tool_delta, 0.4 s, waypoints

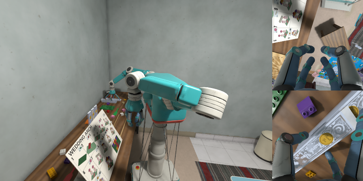R -289 660 1511, -1 100 0, 13 0 99, 54, tips 0 -34 123, 94 0 111, 0 34 123, -94 0 110. L 0 350 524, 0 100 0, 52 0 85, 23, tips 0 18 123, 18 0 123, 0 -18 123, -18 0 123. Base. Camera 710, 1 33 94, 100 -3 0

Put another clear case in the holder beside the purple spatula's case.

R509500491500500500499t500500500i502500498m500500500r497500497 L500500500500500499499t500500500i500500500m500500500r500500500 B500500500
